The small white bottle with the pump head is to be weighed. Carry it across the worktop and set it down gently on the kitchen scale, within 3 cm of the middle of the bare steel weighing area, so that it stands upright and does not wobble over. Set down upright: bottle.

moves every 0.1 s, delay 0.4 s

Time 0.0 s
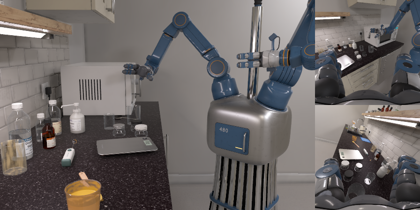C511 R476531615472507404408469525115t500428616i515570617m485570617e534463666 L586510524416507553553499584115t500572616i515429617m485429617e661452541

hold
R497501498500501499500
R491504495501503498500
R485507491503505496500
R480510487504507494500
R476512484504510492500
R473513483505512491500
R473513484506513490500
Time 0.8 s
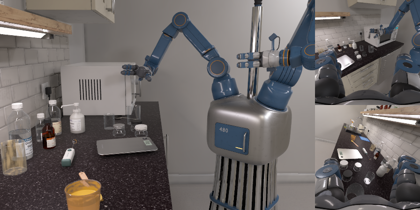C511 R472533613468510406408471528115t500428616i515570617m485570617e533464665 L586510524416507553553499584115t500572616i515429617m485429617e661452541

R474513484506513489500
R476513485506513489500t500505500i500494500m500494500
R476513486507513490500t500509501i500492501m500492501
R477512486507513490500t500507503i500495502m500495502
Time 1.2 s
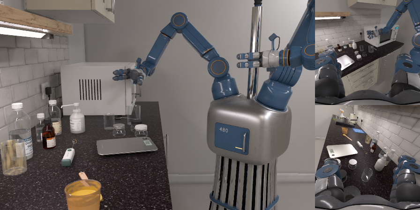C511 R460538606455522413411481541115t500428616i515570617m485570617e530465662 L586510524416507553553499584115t500572616i515429617m485429617e661452541

R477512485506513489500t500500499i500500499m500500499
R477513485506513489500t500502499i500498499m500498499
R476514486506513490500t500501498i500498499m500498499
R476515486506513490500t500502499i500497499m500497499
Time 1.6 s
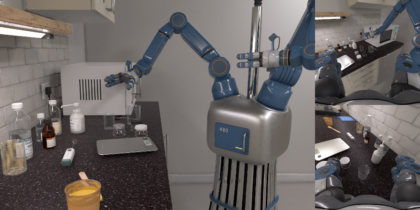C511 R449544599444537426418490557107t500435617i515564618m485564618e528465657 L586510524416507553553499585115t500572616i515429617m485429617e661452541

R476516485507513490500t500502500i500499500m500499500
R475518484506513490500t500510502i500492501m500492501
R474519484506512491500t500502500i500499500m500499500
R476519486505510492500t500505501i500496501m500496501
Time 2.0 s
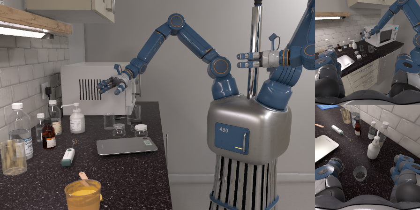C511 R439551592439553441430497571104t500436616i515562618m485562618e522469650 L586510524416507553553499585115t500572616i515429617m485429617e661452541

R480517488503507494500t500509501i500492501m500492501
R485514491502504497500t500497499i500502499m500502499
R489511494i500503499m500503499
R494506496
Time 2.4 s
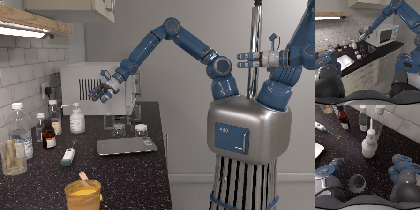C511 R428559585439566457443500582096t500441617i515559618m485559618e515476640 L586510524416507553553499585115t500572616i515429617m485429617e661452541

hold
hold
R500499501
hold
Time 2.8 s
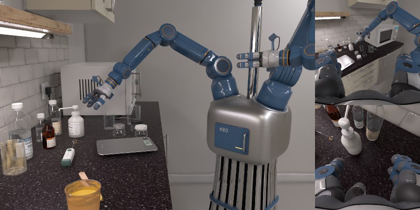C511 R423564582439569461446500584097t500439617i515559618m485559618e511483636 L586510524416507553553499584115t500572616i515429617m485429617e661452541

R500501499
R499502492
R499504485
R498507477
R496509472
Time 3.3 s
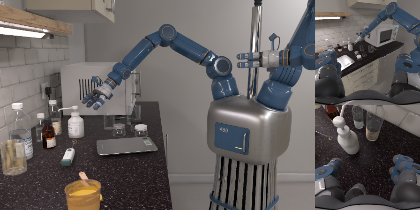C511 R423564582439569461446500584100t500438616i515560618m485560618e511483636 L586510524416507553554499584115t500572616i515429617m485429617e661452541

R494511469
R492513467t500503500i500497500m500497500
R490516469t500504500i500496500m500496500
R488517473t500504500i500496500m500496500e493530478
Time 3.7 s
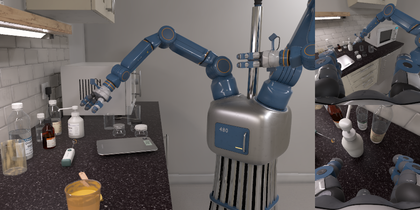C511 R422567572439569461446500584100t500438616i515560618m485560618e509487628 L586510524416507553553499584115t500572616i515429617m485429617e661452541

R487516480t500504500i500496500m500496500e494530484
R488515487t500507500i500493500m500493500
R490512493t500511500i500488500m500488500
R493507496t500511500i500488500m500488500
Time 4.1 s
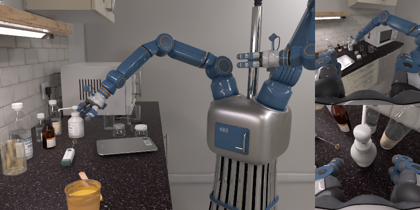C511 R417574559439569461446500584094t500441616i515557618m485557618e506499618 L586510524416507553553499585115t500572616i515429617m485429617e661452541

Rt500511500i500488500m500488500
Rt500511500i500488500m500488500
R500500501t500512500i500488500m500488500
Rt500512500i500488500m500488500
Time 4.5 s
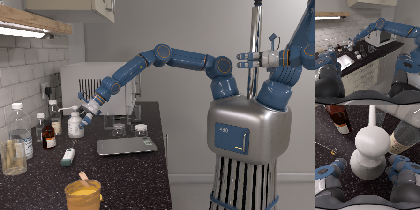C511 R413580555439569461446500584076t500450616i515548618m485548618e504510615 L586510524416507553553499584115t500572616i515429617m485429617e661452541

Rt500501500i500499500m500499500
Rt500504499i500497499m500497499
R501499500t500509497i500494498m500494498
R501494500t500511497i500492498m500492498
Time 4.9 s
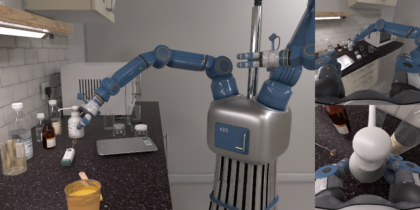C511 R412580555439569461446500584059t500458617i515539618m485539618e504510616 L586510524416507553554499584115t500572616i515429617m485429617e661452541

R502486499
R504478496t500511498i500491498m500491498
R510473493
R520474486500498500500
R528478480500496500500
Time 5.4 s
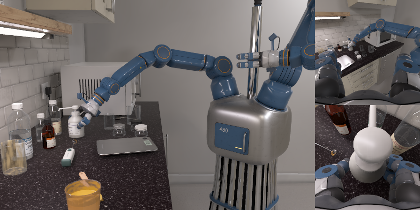C511 R413578554439569461446500584058t500459616i515540618m484539618e504508616 L586510524416507553554499584115t500572616i515429617m485429617e661452541

R534484475500495500500
R538489472500495500500
R540493470500494500500
R540496470500493500500
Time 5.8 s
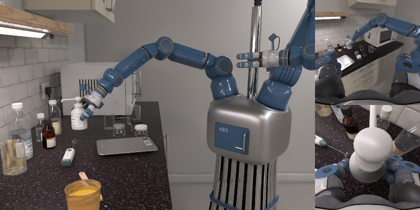C511 R421567548440569459443500582058t500459616i515539618m484539618e508496614 L586510524416507553554499584115t500572616i515429617m485429617e661452541

R539498471500493500500
R539500472500494500500
R539501472500494500500
R538502472500494500500
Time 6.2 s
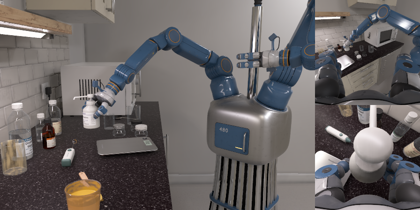C511 R438564535444569453436500577058t500459616i515539618m484539618e516486606 L586510524416507553554499584115t500572616i515429617m485429617e661452541

R533504476500496500500
R529505480500497500500
R523506483
R518508487e514504483
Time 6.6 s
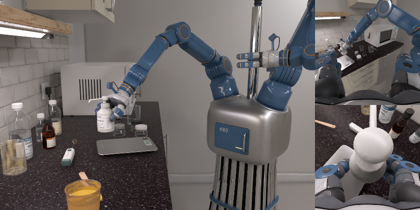C511 R455565523449569448429500570058t500459616i515539618m484539618e527481594 L586510524416507553554499584115t500572616i515429617m485429617e661452541

R511508492
R505508498
R502505499
Rm502492498
